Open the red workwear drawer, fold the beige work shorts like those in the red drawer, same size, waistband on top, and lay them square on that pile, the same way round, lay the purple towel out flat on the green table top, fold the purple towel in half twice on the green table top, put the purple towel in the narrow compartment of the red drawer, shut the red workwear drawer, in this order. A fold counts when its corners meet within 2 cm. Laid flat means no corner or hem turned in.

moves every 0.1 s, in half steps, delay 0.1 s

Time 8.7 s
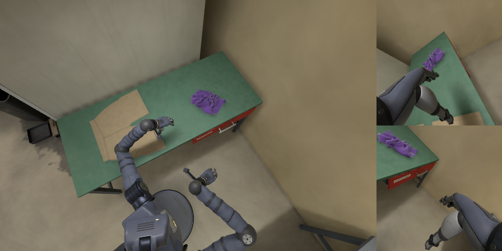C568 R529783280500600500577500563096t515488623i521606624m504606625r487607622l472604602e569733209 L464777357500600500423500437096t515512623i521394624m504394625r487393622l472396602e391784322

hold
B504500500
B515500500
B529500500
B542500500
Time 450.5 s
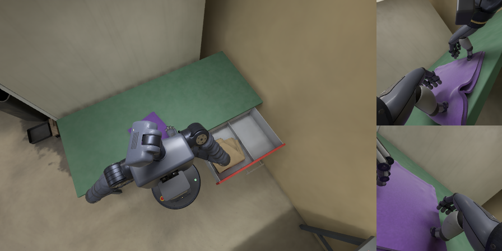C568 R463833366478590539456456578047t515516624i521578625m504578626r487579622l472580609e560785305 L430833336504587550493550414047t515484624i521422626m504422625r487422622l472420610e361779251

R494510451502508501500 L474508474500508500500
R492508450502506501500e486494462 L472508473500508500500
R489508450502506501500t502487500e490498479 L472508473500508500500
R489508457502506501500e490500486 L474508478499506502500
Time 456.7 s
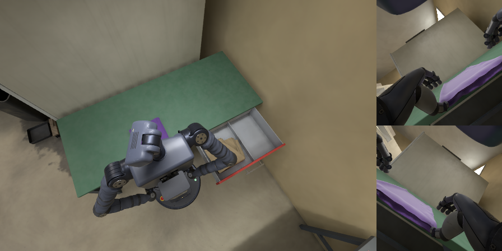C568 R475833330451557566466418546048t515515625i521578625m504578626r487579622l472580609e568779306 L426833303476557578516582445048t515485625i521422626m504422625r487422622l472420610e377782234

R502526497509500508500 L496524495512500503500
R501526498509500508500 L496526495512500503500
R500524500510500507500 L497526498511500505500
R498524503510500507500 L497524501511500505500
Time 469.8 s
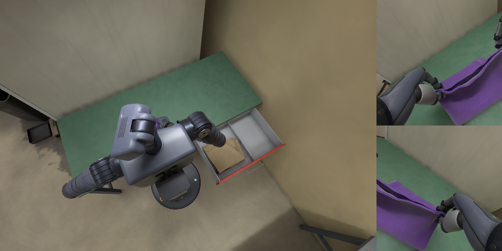C568 R448809379483598505448486584000t514547620i523558626m504558626r487551622l472552609e548763336 L398808351511598519540514409000t516462626i522447627m509448626r487453622l473451609e352740261

R484502528487500494500i496475488 L484504528489500495500
R491502518493500496500m501485493r500499500 L491502518492500495500
R495500508497500498500 L495500511
R498500503 L498500503498500499500
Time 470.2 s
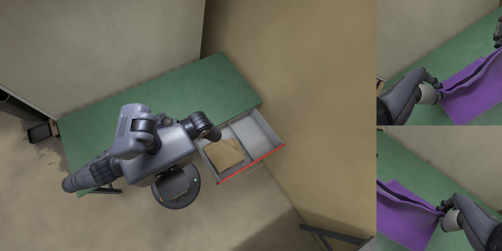C568 R446810383486599499447494585000t514548621i523558626m503558626r487550622l472552609e544763342 L396809355514598513540507409000t516462626i522447626m509448626r487453622l473451609e350740265

Ri496474488
hold
hold
Rt508532480 L500500500
hold
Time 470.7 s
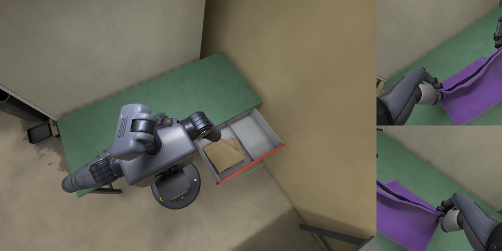C568 R446810383486599499447494585000t513548621i522558626m503558626r487550622l472552609e544764342 L396809355514598513540506409000t516463626i522447626m509448626r487453622l473451609e350739266

hold
L499500502
R498500503498500499500 L497500505498500499500
R497500508 L496500509
R494500513497500498500 L494500513496500500500
R492502516495500497500 L491502518494500498500
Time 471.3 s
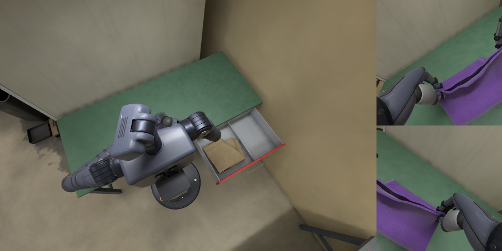C568 R445810384487599498447495585000t513548621i522558626m503558626r487550622l472552609e543764343 L395809356515598512540505409000t515463626i522447626m509448626r487453622l473451609e350739267

R491502518495500497500 L489504521495500497500
R490504520492500497500 L489506521493500496500
R490506520492500497500 L487508520493500496500
R490508520493500496500 L490510520493500496500
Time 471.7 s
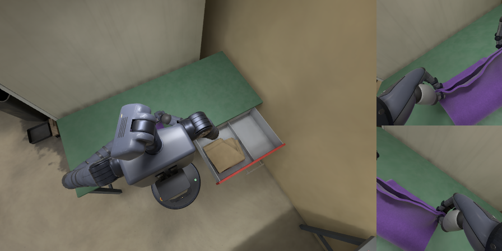C568 R443811388489599493447500585000t513548621i522558626m503558626r487550622l472552609e539764348 L393810361517598507540500408000t515463626i522447626m509448626r487453622l473451609e349739271

R490510520493502496500 L490510520492500497500
R491512518493500496500 L490512520492500497500
R492514516495500497500 L489514517493500496500
R493516515495500497500 L492518516495500497500e499498523
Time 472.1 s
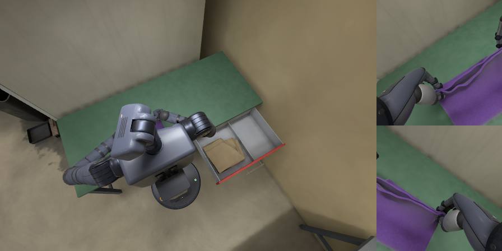C568 R441813392492599488447506585000t513548621i522558626m503558626r487550622l472552609e535764351 L391813365520598502540494409000t515463626i522447626m509448626r487453622l473451609e350739276

R493518515494500498500 L493518515495500497500
R495516511494500498500 L493516510495500497500
R496512509497500498500 L496512507
R497508505 L498508503496500500500
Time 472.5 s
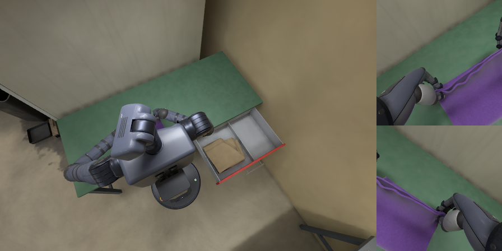C568 R440817395494599484448510585000t513548621i522558626m503558626r487550622l472552609e532764353 L389816367522598499540490409000t515463626i522447626m509448626r487453622l473451609e350739280

R499506502498500499500 L499504502
hold
hold
L500500500
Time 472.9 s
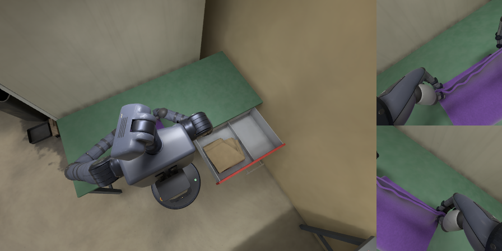C568 R440818395494598483448511584000t513547621i522558626m503558626r487550622l472552609e531764354 L389817368522598497540489409000t515463626i522447626m509448626r487453622l473451609e350739281

hold
R500500500
L500500500
R499502502 L499502502
R497506505498500499500 L497506505498500499500
R496510507 L497508508
R495514511497500498500 L496512509497500498500
R495516511497500498500 L493514510497500498500
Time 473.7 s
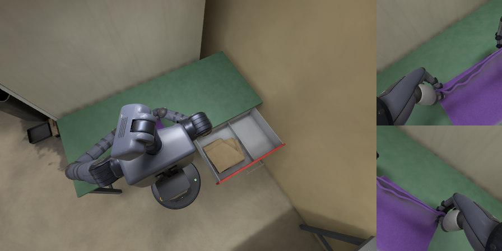C568 R439820396495598482448512584000t513547621i522558626m503558626r487550622l472552609e530764355 L389818369523597497540488409000t515463626i522447626m509448626r487453622l473451609e350740282

R495516511497500498500 L493516510497500498500
R495518508497500498500 L493518510497500498500
R495518508497500498500 L495518508495500497500
R497520508494500498500 L496518507495500497500
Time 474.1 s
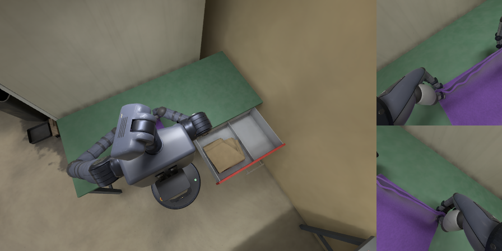C568 R438824398497598480448516584000t513547621i522558626m503558626r487550622l472552609e526764356 L387822371524597494540485409000t515463626i522447626m509448626r487453622l473451609e351741285

R497520508494500498500 L497518508494500498500
R496520507495500497500 L496520507494500498500
R497520505495500497500 L497520505
R500520504 L498520503497500498500
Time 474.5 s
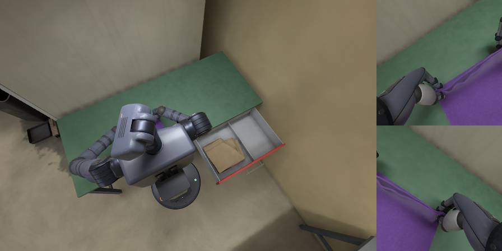C568 R437828400499597476448520583000t513547621i522558626m503558626r487550622l472552609e523764358 L387826372526596490539480410000t515463626i522447626m509448626r487453622l473451609e353742288

R499516502497500498500 L499518502495500497500
R499512502 L499514502
R499510502 L499508502498500499500
R500506500498500499500 L500504500
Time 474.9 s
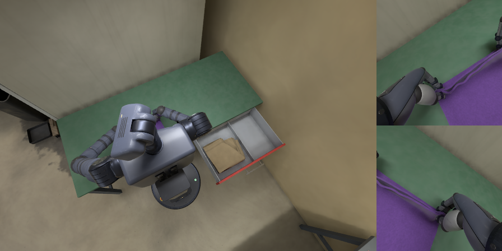C568 R437831400500596474448523583000t513547621i522558626m503558626r487550622l472552609e522764358 L386830373528595488539478411000t515463626i522447626m509448626r487453622l473451609e354742290

L500502500
hold
hold
hold
hold
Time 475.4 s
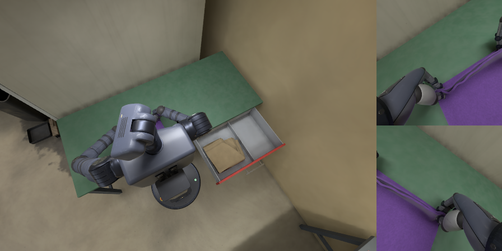C568 R437832400500596473449523583000t513547621i522558626m503558626r487550622l472552609e521764359 L386830373528595488539477411000t515463626i522447626m509448626r487453622l473451609e354743290

R501502498
R502502497502500501500 L501500498
R503500495 L502500497502500501500
R503500495502500501500 L503500495
R503500495503500502500 L503500495502500501500
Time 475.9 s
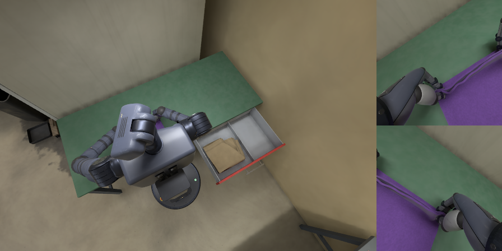C568 R438832399500597474448522583000t513547621i522558626m503558626r487550622l472552609e522765358 L387830372527596489539478411000t515463626i522447626m509448626r487453622l473451609e354743289

R503500495 L503500495502500501500
R503500495 L502502497502500501500
R502502497 L499502497
R501502498502502501500 L501500498
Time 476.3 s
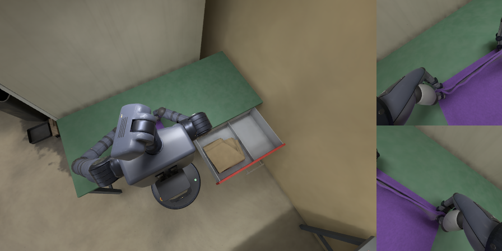C568 R438832399499597475448521583000t513547621i522558626m503558626r487550622l472552609e523765357 L387831372527596490539480410000t515463626i522447626m509448626r487453622l473451609e354743288

hold
R501500498500500500500
hold
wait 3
R500498500 L500498500
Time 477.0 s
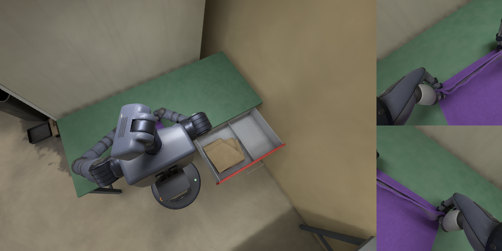C568 R438832398498597476449520583000t513547621i522558626m503558626r487550622l472552609e524765356 L387831372527596490539480410000t515463626i522447626m509448626r487453622l473451609e354743288

R500496500 L500496500502500501500
R500492500 L499492497
R501488498 L500490496
R502484497502500501500 L502484497
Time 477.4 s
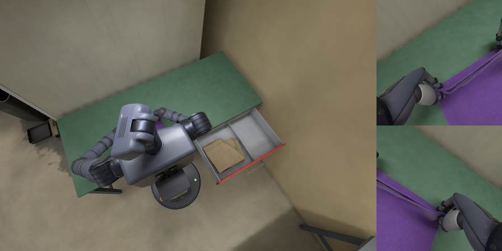C568 R438830398498597476449520583000t513547621i522558626m503558626r487550622l472552609e524765356 L387829371526596491539481410000t515463626i522447626m509448626r487453622l473451609e354743287

R503480495e514496504 L503482495502500501500e491490496
R503478495502500501500 L503480495
R503478495502500501500 L504480493502500501500
R505480492502500501500 L505480492502500501500
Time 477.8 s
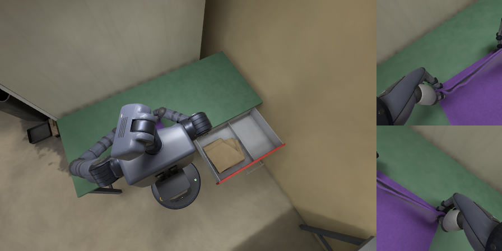C568 R439826397497597477448518584000t513547621i522558626m503558626r487550622l472552609e527764356 L388825370525596492540482410000t515463626i522447626m509448626r487453622l473451609e352741286

R507480490502500501500 L505480489502500501500
R506482487502500501500 L505482489502500501500
R505482489503500502500 L508482488502500501500
R505486492 L507486490502500501500
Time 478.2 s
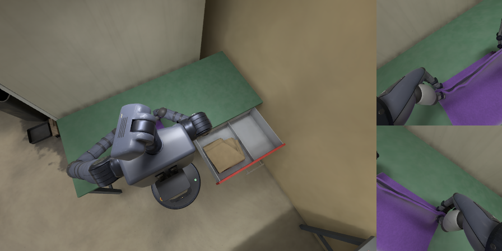C568 R440822395496598479448516584000t513548621i522558626m503558626r487550622l472552609e530764355 L389821368524597494540484410000t515463626i522447626m509448626r487453622l473451609e351740283

R505490492 L504490491502500501500
R504494493 L503494495
R502496497 L502496497
hold
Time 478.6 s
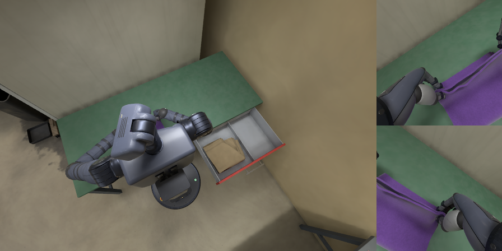C568 R441820394496598480448515584000t513548621i522558626m503558626r487550622l472552609e531764354 L390819367524597495540485410000t515463626i522447626m509448626r487453622l473451609e350740281

hold
hold
R500500500502500501500
hold
hold
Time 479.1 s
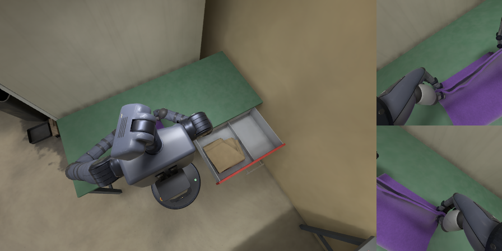C568 R441820394496598480448515584000t513548621i522558626m503558626r487550622l472552609e531764354 L390819367524597495540485410000t515463626i522447626m509448626r487453622l473451609e350740281

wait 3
R499502502 L499502502
R497506505498500499500 L497504505
R496510507 L496508507498500499500
R495514508498500499500 L496512509
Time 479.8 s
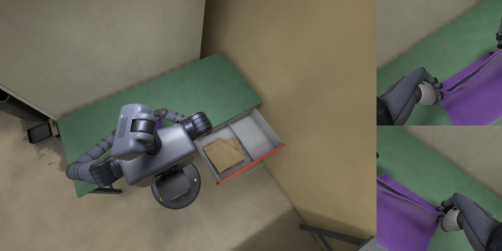C568 R440821394496598480448515584000t513548621i522558626m503558626r487550622l472552609e530764354 L390820367524597495540485410000t515463626i522447626m509448626r487453622l473451609e351740282

R496516509497500498500 L493516510497500498500
R496518509497500498500 L495516508
R496518509497500498500 L495516508497500498500
R495518508497500498500 L496518509494500498500
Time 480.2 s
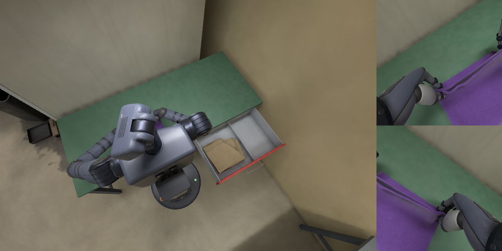C568 R439825396498597478448518584000t513548621i522558626m503558626r487550622l472552609e527764356 L389823369525596493540483410000t515463626i522447626m509448626r487453622l473451609e352741284

R495518508495500497500 L493518510494500498500
R495520508495500497500 L495520508495500497500
R497520508494500498500 L496520507495500497500
R498518506494500498500 L497516505495500497500
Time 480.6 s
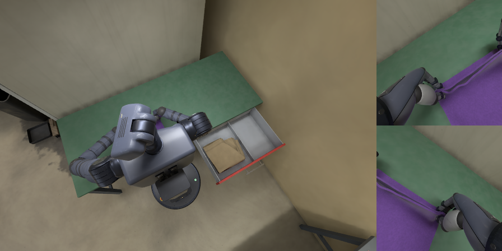C568 R438829398499597474449522583000t513547621i522558626m503558626r487550622l472552609e524764358 L388828371527596489539478411000t515463626i522447626m509448626r487453622l473451609e353742288

R500512504497500498500i497474487 L498512503
R499508502 L499510502497500501500
R499506502498500499500 L500506500497500501500
hold
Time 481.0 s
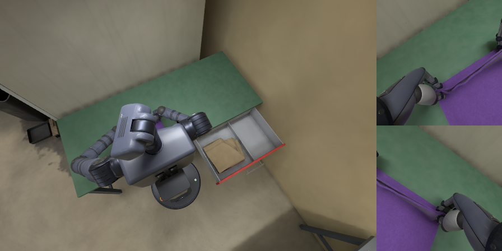C568 R438832399501596472449524582000t513547621i523557626m503558626r487550622l472552609e522764358 L387830372528595486539476411000t515463626i522447626m509448626r487453622l473451609e354742290

hold
hold
L500500500
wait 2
Rt507530481i496475488 Lt506453473i496526488r500499500
R499500502502500501500t505517491i497484493m501491496r500503500l500503500 L499500502502500501500t503466484i497518492m496510495r500497500l499497500
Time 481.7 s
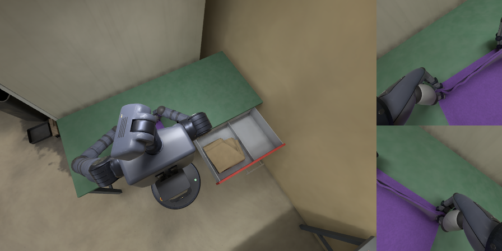C568 R438832399501596471449525582000t513547621i523557626m503558626r487550622l472552609e522764359 L387830372528595486539475411000t515463626i522447626m509448626r487453622l473451609e354743290

R498498503503500502500t502495501i498498498m501500498r500511500l500507500 L497498505503500502500t501493496i499497499m496496498r500489500l499490500
R497498505505500503500t502488503i498501499m501501499r500508500l500507500 L496498507506500502500t499497498i497498499m497499499r500493500l500494500
R496498509508500503500t502477503i498510499m501509499r500514500l500514500 L497498508508500503500t500506498i496490499m499491499r501492499l500490500
R495498511508500503500t502484503i499504500m501503500r500504500l500506500 L495498508507500504500t501503499i497496498m499495500r500496500l500496500
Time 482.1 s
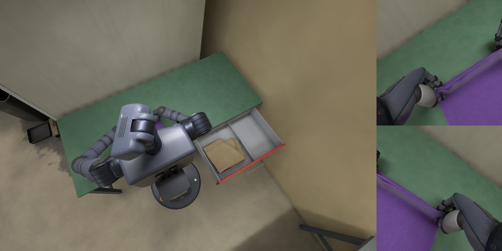C568 R437832400499597475449521583011t515535624i521561625m504562625r487561622l472562609e522764358 L386830373527596490539480410007t514464624i522442626m504443625r488444621l472442609e354743289

R492496512507500504500t501486501i499510500m500509500r500510500l500511500 L493496510507500504500t501511499i498488498m499488500r500490500l500491500
R492496512507500504500t500497500i500503500m500503500r500504500l500505500 L492496512507500504500t500505500i500495500m500496500r500493501
R492498512507500504500t500492500i500510500m500511500r500511500l500512500 L494498513507500504500t500510500i501490501m500490500r500489500l501490500e500498504
R494500513507500504500t499499500i501502500m500503500r500503500l500503500 L494500513505500503500t500505501i501496501m500496500r500493500l500493500
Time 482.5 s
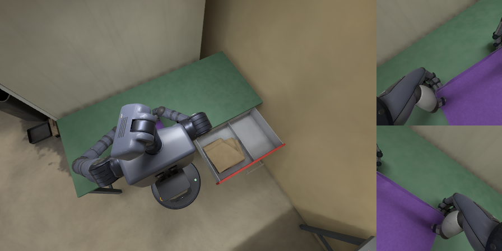C568 R436831403496598480448515584032t515523625i521570625m504570625r487570622l472573610e522764358 L385830376524597495540485410026t515473624i521432625m504433625r488434622l472432610e355743289

R494500513505500503500t500493500i500507500m500507500r500507500l500507500 L494500513505500503500t500510500i500491500m500490500r500488500l500488500
R494500513505500503500t500498500i500502500m500502500r500503500l500502500 L492500512506500502500t500504500i500497500m500497500r500496500l500495500
R492498512506500502500t500495500i500505500m500504500r500505500l500505500 L492500512506500502500t500506500i500494500m500494500r500494500l500494499
R492498512506500502500 L494500513505500503500i500497500m500497500r500497500
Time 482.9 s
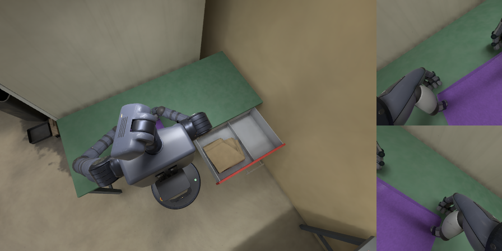C568 R434831406494599484448511585043t515518625i521576626m504576625r487577622l472578610e521764358 L383830379522598499540490409041t515481624i521425625m504425625r488425622l472423609e355744290

R492500512505500503500i500503500m500503500r500503500 L495500511505500503500t500504500i500496500m500496500r500496500l500496500
R494500513507500504500t500498500i500502500l500502499 L495498511507500504500t500503500l500497500
R496496509508500505500 L495496508508500505500
R498494506510500507500m500501500 L498494506511500505500r500499500
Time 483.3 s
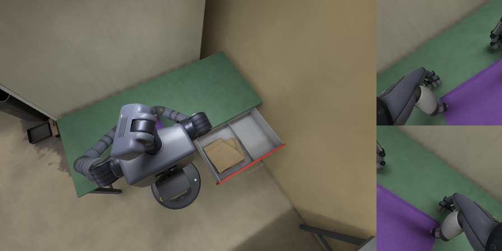C568 R433831409491599489447505585049t515515625i521579626m504579625r487579622l472581609e521765358 L382829381519598503540495409049t515485624i521421625m504421625r488421622l472418609e356745290

R498490503511500505500 L499490502511500505500
R500486500509500504500 L500486500508500505500
R500484500505500503500 L500484500505500503500
R502486501505500503500 L500486500503500502500
